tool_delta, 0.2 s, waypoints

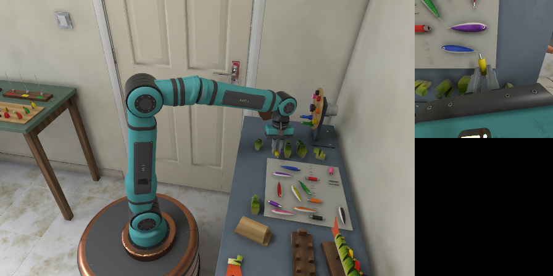R 306 806 956, 1 99 -13, -100 0 -1, 13. Base. Camera 875, 0 61 79, 100 0 0

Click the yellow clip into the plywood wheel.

R456480445510498446487 B500500500
